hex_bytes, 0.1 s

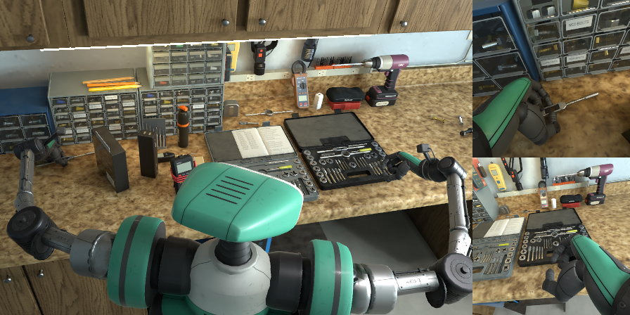R 524 927 1018, -67 74 7, 10 0 99, 5, tips 17 32 107, 18 62 108, 6 43 74, -10 40 66, -21 39 59. L -505 1071 1151, 40 89 21, 47 0 -88, 4, tips 18 -32 106, 18 -59 108, 6 -44 70, -10 -40 62, -21 -39 55. Base. Camera 1070, 5 66 75, 100 -8 0

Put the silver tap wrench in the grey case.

800800800800800800F148008008008008008008008008008008008008008008008258037BA800800800FFF800800800800800800800800800800800800800800800800800800
